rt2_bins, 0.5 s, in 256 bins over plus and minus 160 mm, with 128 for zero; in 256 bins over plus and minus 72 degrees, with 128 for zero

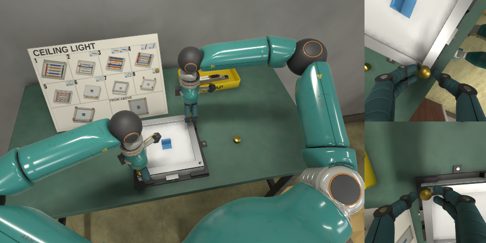R 527 -85 76, 0 -1 -100, -96 27 0, 31, tips 0 -25 146, 12 24 147, -12 24 147. L 385 143 75, 1 0 -100, -98 -21 -1, 31, tips 0 24 145, 12 -24 147, -12 -24 146. Base. Camera 65 158 738, 53 -25 -81, -41 -91 1

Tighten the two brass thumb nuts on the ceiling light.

0 128 129 128 129 129 233 191 128 128 128 128 128 128 128 128 128 129 127 128 128 129 234 193 128 128 128 128 128 128 128 128 128 128 128 128
